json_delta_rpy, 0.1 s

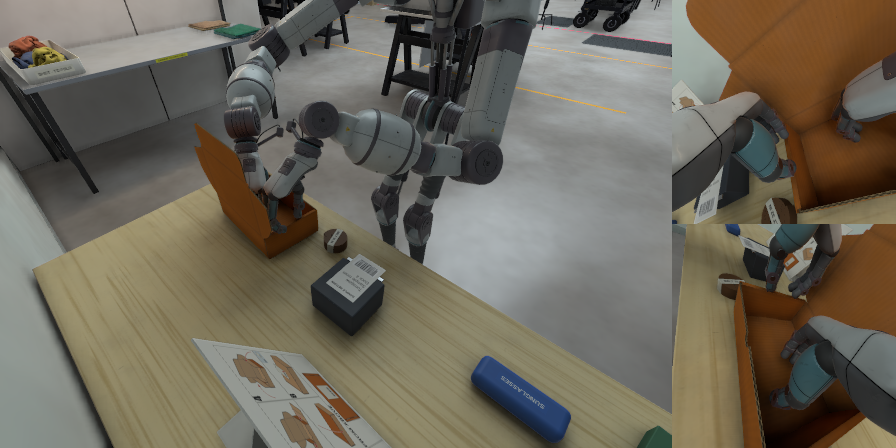R 699 -35 23, -2 3 -100, 58 81 1, 62, tips 22 16 154, 30 99 155, 6 98 155. L 713 123 98, 2 6 -100, -99 -13 -2, 43, tips 21 -26 153, 29 -89 155, 6 -90 154. Base. Camera 1031 682 643, -48 -56 -67, -75 66 -2

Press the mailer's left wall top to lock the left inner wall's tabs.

{"right": {"grip": 0.56}, "left": {"position": {"x": 0.4, "y": 0.4, "z": 7.4}, "rotation": {"roll": -0.5, "pitch": -0.1, "yaw": -1.0}, "grip": 0.38}}
